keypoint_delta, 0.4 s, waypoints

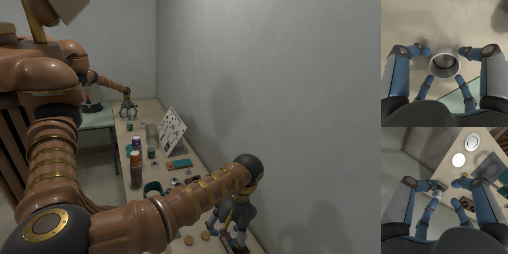R 185 599 353, 0 100 0, -26 0 97, 56, tips 0 -38 179, 37 0 179, 1 38 179, -38 0 179. L -575 900 1688, 0 100 0, 42 0 -91, 98, tips 0 59 179, 58 0 179, 0 -59 179, -59 0 179. Base. Camera 948, 5 50 87, 100 -10 0

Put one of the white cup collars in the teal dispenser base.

R500500500501500495498499504t500500500i500500500m500500500r500500500 L500502499498500506503499496t500496500i496500500m500504500r504500500 B500500500
